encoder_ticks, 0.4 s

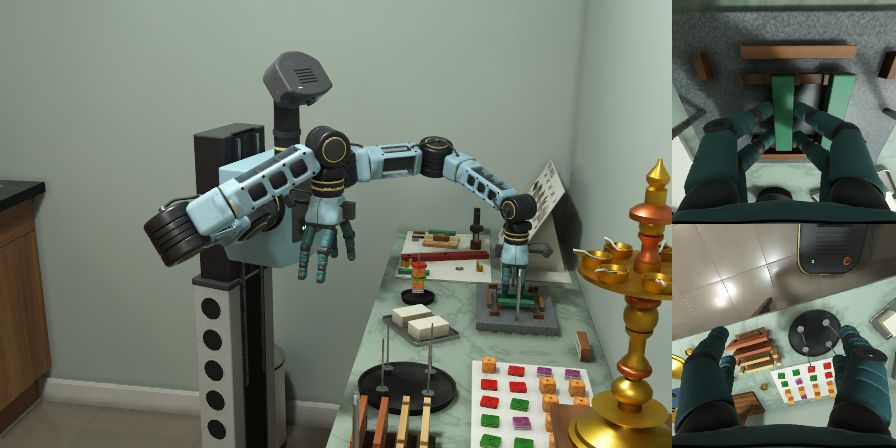R joints 135 84 -99 125 -64 115 137, 319 -328 294, 0 0 -100, 0 100 0, 112, tips 19 -66 131, 19 66 131, -19 66 131, -19 -66 131. L joints 97 49 -111 83 -83 74 -43, 533 294 50, 0 0 -100, 25 -97 0, 18, tips 19 16 130, 19 -18 131, -19 -17 131, -19 17 131. Torso joints 649. Base. Camera 917 -1532 776, -42 86 -29, 90 43 0
3580,3002,920,3470,1318,3361,3603,112,19,-66,131,19,66,131,-19,66,131,-19,-66,131,3148,2610,780,2995,1101,2895,1556,18,19,16,130,19,-18,131,-19,-17,131,-19,17,131,649,0,0,2048

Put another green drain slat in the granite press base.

3581,3003,920,3471,1318,3362,3603,112,19,-66,131,19,66,131,-19,66,131,-19,-66,131,3147,2611,780,2995,1100,2893,1555,26,19,21,131,19,-21,131,-19,-21,131,-19,21,131,649,0,0,2048
